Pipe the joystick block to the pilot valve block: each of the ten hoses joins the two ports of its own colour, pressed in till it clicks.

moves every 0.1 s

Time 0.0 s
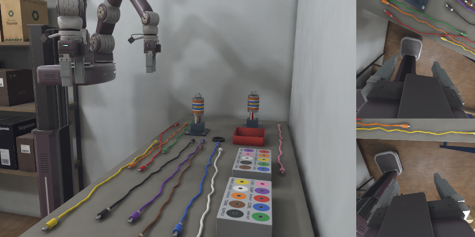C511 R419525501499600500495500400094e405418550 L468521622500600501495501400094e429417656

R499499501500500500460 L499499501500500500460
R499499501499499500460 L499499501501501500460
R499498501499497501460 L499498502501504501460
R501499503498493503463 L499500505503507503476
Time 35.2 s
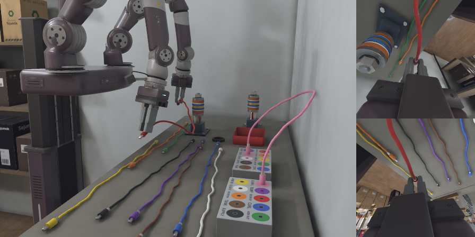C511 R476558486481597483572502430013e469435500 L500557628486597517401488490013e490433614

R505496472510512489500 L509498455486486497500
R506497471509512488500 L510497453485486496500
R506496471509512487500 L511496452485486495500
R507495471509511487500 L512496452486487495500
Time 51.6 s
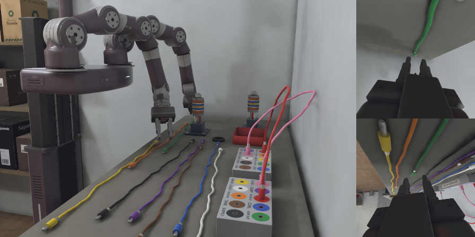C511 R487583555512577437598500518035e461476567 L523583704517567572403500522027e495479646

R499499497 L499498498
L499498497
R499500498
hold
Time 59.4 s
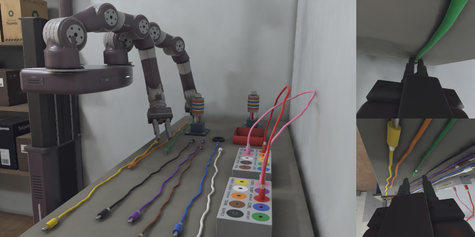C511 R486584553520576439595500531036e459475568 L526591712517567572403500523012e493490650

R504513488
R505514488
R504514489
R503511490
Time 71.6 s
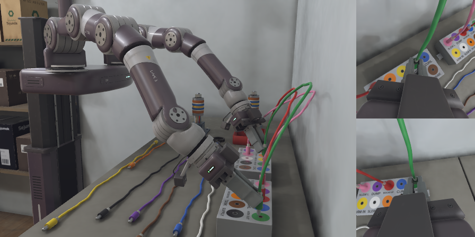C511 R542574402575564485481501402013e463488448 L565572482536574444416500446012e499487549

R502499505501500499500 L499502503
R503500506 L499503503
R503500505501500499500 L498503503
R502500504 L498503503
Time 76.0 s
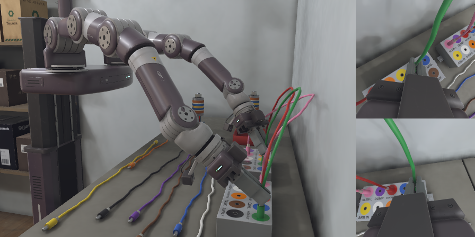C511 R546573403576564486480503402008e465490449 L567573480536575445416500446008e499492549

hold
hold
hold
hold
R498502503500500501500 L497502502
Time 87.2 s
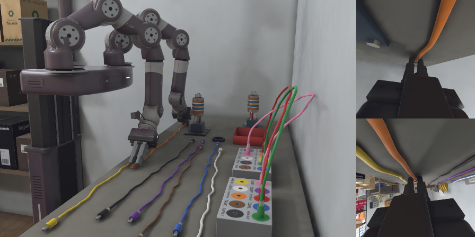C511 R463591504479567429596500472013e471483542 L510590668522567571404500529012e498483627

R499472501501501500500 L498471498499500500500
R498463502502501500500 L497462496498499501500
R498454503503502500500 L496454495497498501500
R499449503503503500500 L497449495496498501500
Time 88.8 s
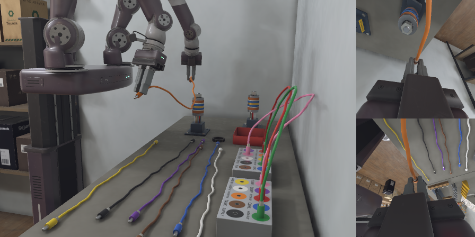C511 R472530496475593473580504440013e445419509 L515530638498594534400498500012e476420608

R511499473510513490500 L511499451482489499500
R510499472510512489500 L509499450483490498500
R509499471509512488500 L509499448484490498500
R508498470508512488500 L508498446484489497500
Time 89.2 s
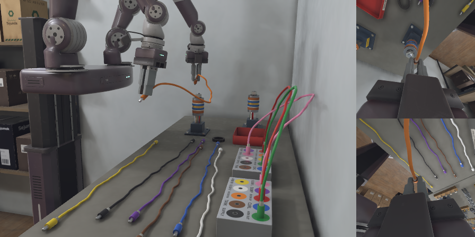C511 R476530484487599491568503427013e442418499 L520530618497599512401498485012e478419605

R509498469508512487500 L508498445483489497500
R509499468508512487500 L508499444483490496500
R508499467508512487500 L508499443483490496500
R508499466508511486500 L508499442484490496500
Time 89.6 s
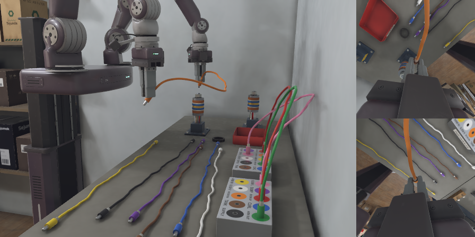C511 R480530470504600505554502416013e439418490 L523530595501599490405498470012e478419600

R508500465507511485500 L509500442484491495500
R510501464506511486500 L510501442484491495500
R513503464506510486500 L513503442485491495500
R516505465506509486500 L515505443486492496500
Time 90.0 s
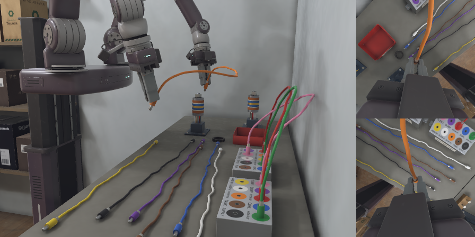C511 R485531455525596513541502409013e438422480 L528531571510595471409497458012e480421593

R519509465506508488500 L519508445487493496500
R521511466506507489500 L522510448488493496500
R524515468505507491500 L525514451489494497500
R526517470504506493500 L527517454491495498500
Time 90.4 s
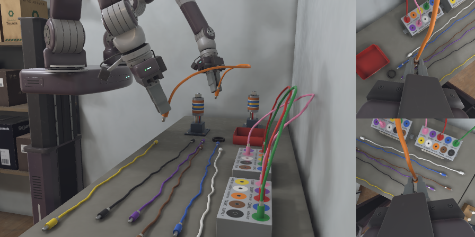C511 R494536440541590518530505405013e441432467 L537536549518589458413494451012e486429585

R529520473503504495500 L529520458493496499500
R531523475503503496500 L531521460494497500500
R533525479502503496500 L531523461494497499500
R534525483502503496500 L530524461495497498500
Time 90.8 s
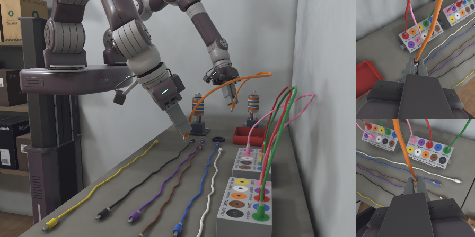C511 R507546429547586520526508404013e449446457 L550545531520585451416489447012e496443576

R536526489501503495500 L529526461496498497500
R538527495500502494500 L528527462496498497500
R541530502499501494500 L526530464496499495500
R541532509498500493500 L525532465497499493500
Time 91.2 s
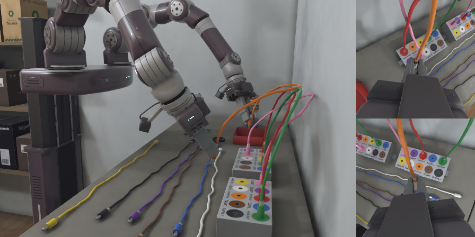C511 R522558425553583519523507403013e457462453 L562557515524582448416490446012e503461567

R536531511498500492500 L521532471497499491500
R529529509498500491500 L516529477497500491500
R519523508498500492500 L509524485497500492500
R511517506498500493500 L505518491498499493500
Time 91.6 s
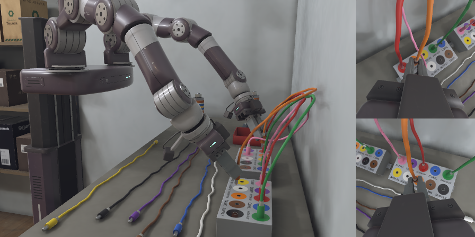C511 R535571427562577517524502403013e463477453 L570570505533577445416498446012e504479562

R505509505498500496500 L502510497
hold
hold
hold
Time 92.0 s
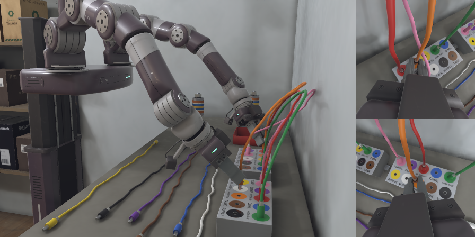C511 R536573428565575516524500403013e463480454 L570573504536575445416500445012e504483561

hold
hold
R500498503 L498499502
R500498504 L498499503
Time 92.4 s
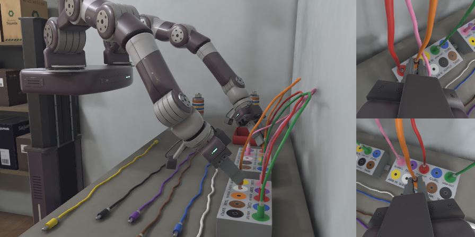C511 R536573428565575516524500403013e463480454 L570573504536575445416500445012e504483561

hold
hold
R499498502
hold
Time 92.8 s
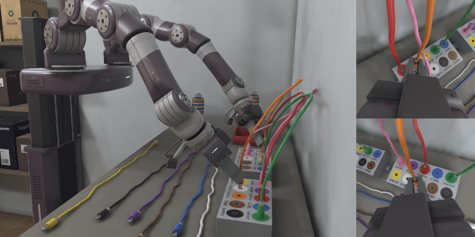C511 R536573429564575516524500403013e463480454 L570573504536575445416500445012e504482561

hold
hold
hold
hold
R498500499 L498500501
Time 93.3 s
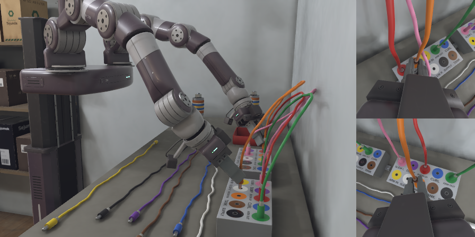C511 R536573429564575516524500403013e463480454 L570573504536575445416500445012e504482561

R497501497 L498501501499501500500
R497502496499500500500 L499502501
R498503496 L499501501
R498503498 L499501501
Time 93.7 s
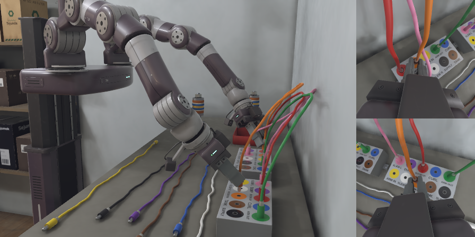C511 R536574427564575515524499403013e463482453 L570574504535575444416500446012e504484562

R498503500 L499501501
R499503501 L499502502
R499503501 L499503502
R499503501 L498504502
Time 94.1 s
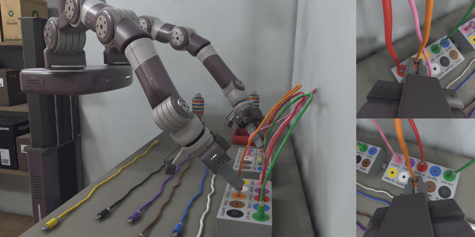C511 R536576427564575515524499403013e463484453 L570575504535575444416500446012e504485562

R499503501 L498503501
R499503502 L499503501
R499502501 L499503502
hold
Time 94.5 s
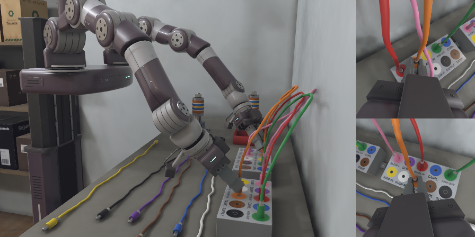C511 R535578427565575515524499403013e463485453 L570576504536575444416500446012e504487562

R499501501500500501500
hold
hold
R499505502499500501500 L498505502501499500500
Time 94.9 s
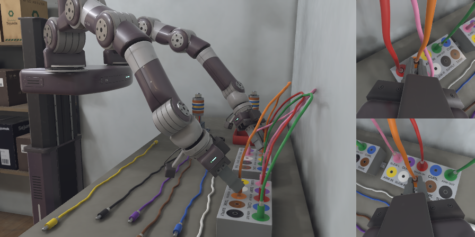C511 R535578427564575516524499403013e463485453 L570576504536575444416500446012e504487562

R498508502499500502500 L497509502502499501500
R498511503500500503500 L497512502
R497512503 L497513503502500502500
R497514503500500503500 L496514503
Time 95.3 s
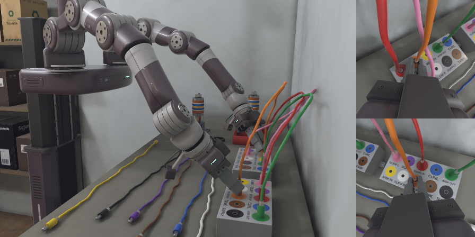C511 R535579427564575515524499403013e463487453 L570578504536575444416500446012e504489561

R497515503500500504500 L496516503503500502500
R497516503 L496517503
L496517503503500503500
R498514503
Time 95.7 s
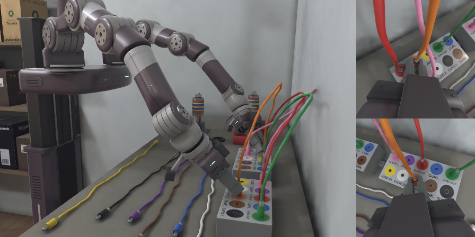C511 R535580427564575515524499403013e463488453 L570579504536575444416500446012e504491561

hold
hold
hold
hold
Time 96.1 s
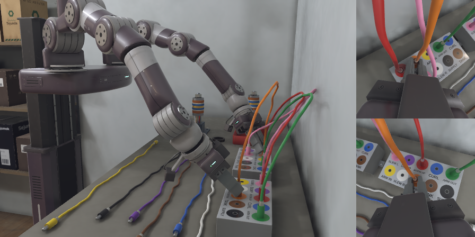C511 R535580427564575515524499403013e463489453 L570579504536575444416500446012e504491561

hold
hold
R498509502500500503500 L497509503502500502500
R499505502500500502500 L497505502501500501500
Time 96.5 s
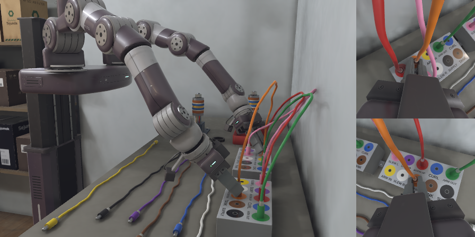C511 R535580427564575515524499403013e463488453 L570579504535575444416500446012e504490561

R500501501500500501500 L498502502500500500500
R500498501500500500500 L498499502
R500497501500500499500 L499498501500500499500
R500496501
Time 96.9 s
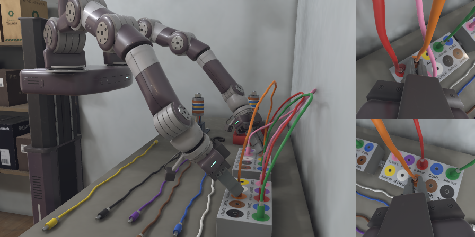C511 R535580427563576516524500403013e463487453 L570579504536575444416500446012e504489562

L499497501
hold
hold
R500496501500500499510 L499497501499500500510
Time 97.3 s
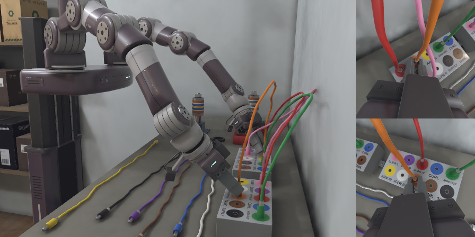C511 R535580427563576516524500403013e463487453 L570579504536575445416500446012e504489562

R500496501500500498509
hold
hold
R497497500 L497497504
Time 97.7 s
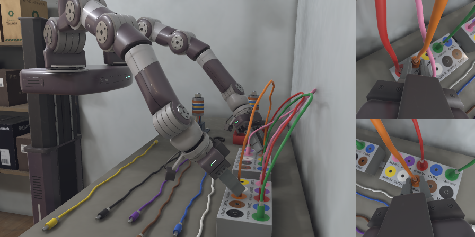C511 R535579427565575516524499403022e463487453 L570578504536575444416500446022e504489562

R492491499 L494491509
R484482498499500501500 L490483515501500500500
R476474498499500503500 L486475521502501501500
R469467497498498505500 L481468527503502502500
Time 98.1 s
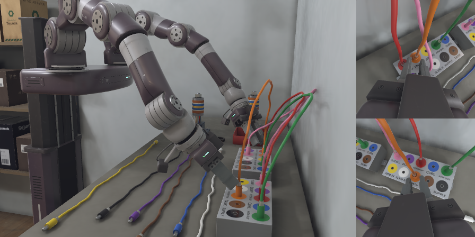C511 R530573425563576515524499403022e460478452 L567572509536575445416500446022e502480565

R463463495497497508500 L477463531506503503500
R460467497496495512500 L474467532509504505500
R460478501496494516500 L471477531512505507500
R463489506495492518500 L469489527514506508500
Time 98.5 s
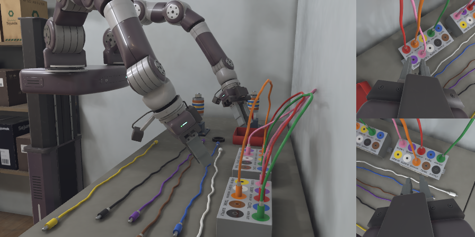C511 R514560423550585514530498405022e454461453 L557559521528583452413501451022e499459569

R466496508494492518500 L469496524515507508500
R467500509493491518500 L468501523515507508500
R467503510493491518500 L468504522515508508500
R468504511493490518505 L468506521516508507505
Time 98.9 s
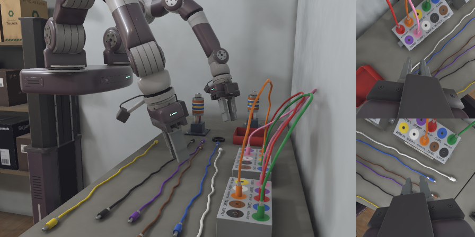C511 R501560426527596510542497409022e454452456 L545559530515594468408501460022e497449568

R470505511493490518500 L469506521516508507500
R472505510493490517500 L471506521515509506500
R474505509493489516500 L473507521515510506500
R477505508492489516500 L475506521516510506500
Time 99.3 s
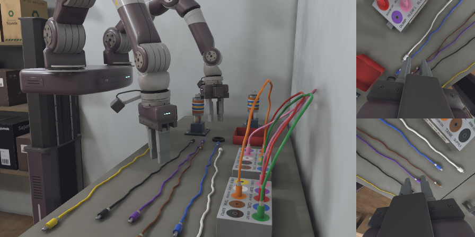C511 R489562430503600502556500417027e456450460 L533561539504599488404500472027e496447565

R479505508492488516500 L476506521517510505500
R481504507491488515500 L479506521517510504500
R482504507491488514500 L480506522516510503500
R484504506490487513500 L481506522516511503500
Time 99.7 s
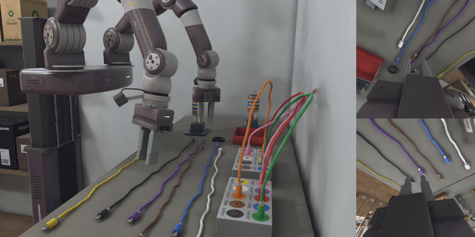C511 R482564432484598489569504428027e460450465 L524564547498599511401499486027e494448561

R486504506490487512500 L482505522517511502500
R487504505489487511500 L484505521517511501500
R489504505488486510500 L485505521517511500500
R492504504488486509500 L488505520517511500500
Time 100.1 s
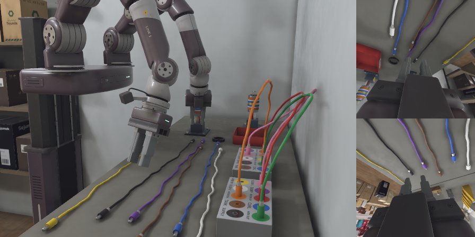C511 R476566434473591470581505442027e463452471 L517566555499594535400498502027e491451556

R494504504487487508500 L491505520517511499500
R498504503486487507500 L495505519516511498500
R502503502486488506500 L500504517516511497500
R506505499485488504500 L507507516517510496500
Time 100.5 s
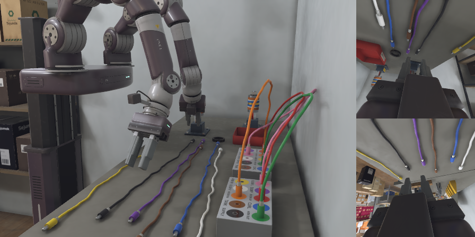C511 R476568435471581449590505457027e467458478 L516568563509583555402498518027e489457550

R510510495484488503500 L515511516517509494500
R511518491486490502500 L518519517514508494500
R506527488490494501500 L515527518510506496500
R501528487494497500500 L510529517506503498500
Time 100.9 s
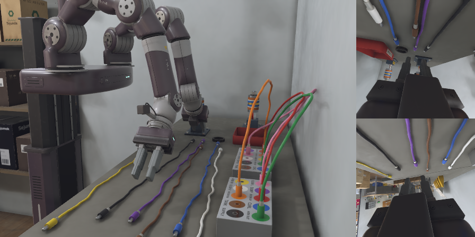C511 R479576432477569431595501469027e471471481 L522576570521569569404500529027e492471546

R498523490 L506524513
R497514494 L502515509500501499500
R497506498
hold
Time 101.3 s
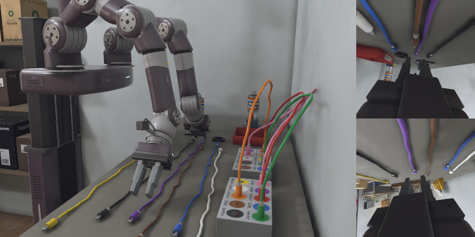C511 R479583428478567429595500470027e471478479 L524583573522567571405500530027e493479547

hold
hold
L500500501
hold
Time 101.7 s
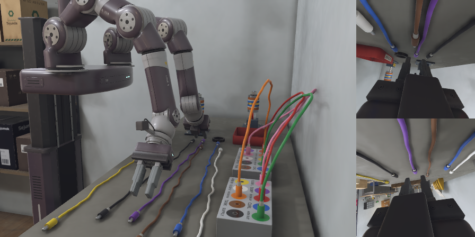C511 R479583428478567429595500470027e471478479 L524583573523567571405500530027e493479547

R499499500 L501500501
hold
hold
hold
R498503498 L500503506
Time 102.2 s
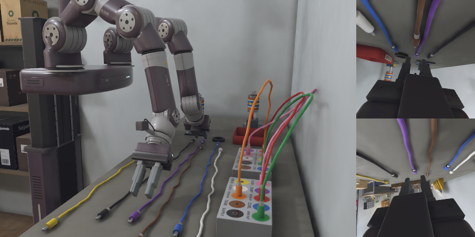C511 R479584428478567429595500470027e471479479 L524583573523567570405500530027e494479547

R496507494499499500500 L501507512
R495511491 L502510516
R496512490 L503511516
R495511490 L503511515
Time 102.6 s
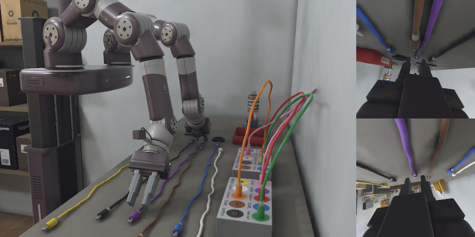C511 R477589424478567429596500471027e470483476 L526588579522567571405500530027e496482550

R496509491 L502509513
R497508493 L501508510
R497506495 L501506507
R498503498 L501503504
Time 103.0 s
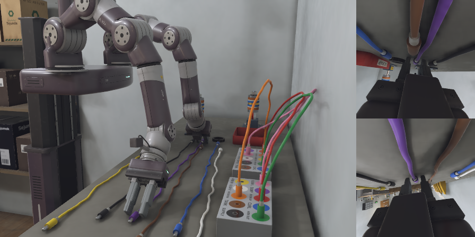C511 R476592421478567429596500471027e469487474 L526591583522567571405500530027e498485553

L500501502
R500499501
R500499501500500500473 L500501502500500500473
hold
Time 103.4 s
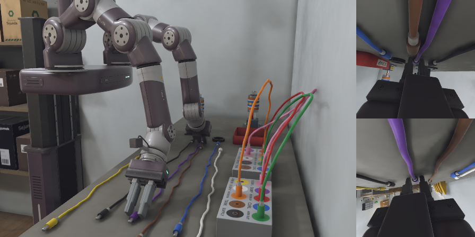C511 R476592421478567429596500471014e469488474 L526591583522567571405500530013e498486553

hold
hold
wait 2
R500491502 L500494501
R500482503 L500485500
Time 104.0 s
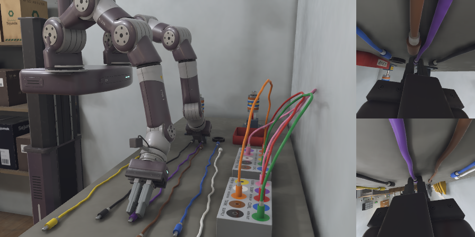C511 R476591421479567429596500471012e469487474 L527590583522567571405500530013e498485553

R500471504501502498500 L498472498498499500500
R499463506502503496500 L496462497497497501500
R500454508504505494500 L495453495494496503500
R500450510506508491500 L494450493492494504500
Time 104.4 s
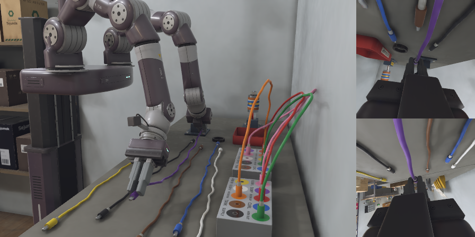C511 R477577423480570432594495467012e466471475 L526576581519571568404500528012e497469554

R500456511507510489500 L492456492489492504500
R499466511508511487500 L491466492488491504500
R499476510508511486500 L490477493487491504500
R499484509508511486500 L490484493487491503500
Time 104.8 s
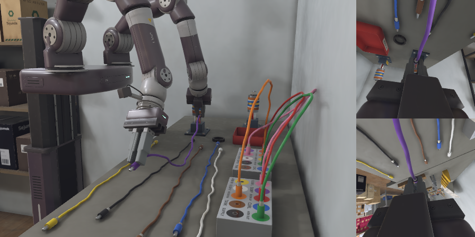C511 R477562427485580443587483453012e460453477 L522561577509582556401499517012e493451560

R498490509509511486500 L489489493487490503500
R497493509509511486500 L488493493487490502500
R498495509508511486500 L488496494487490501500
R498497509508511486500 L489497494487490500500
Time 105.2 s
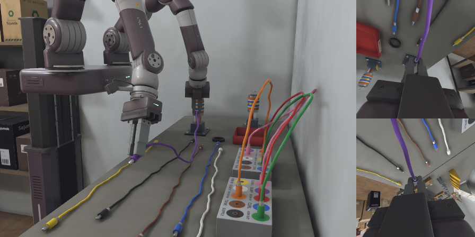C511 R477559430493589455573474437012e454446476 L518558574500591541400498503012e492443566

R500497509508511486500 L490497493487489500500
R501497509509511486500 L492498492486490500500
R504497509509510486500 L494498491486490499500
R506497508508511486500 L496497490486489498500
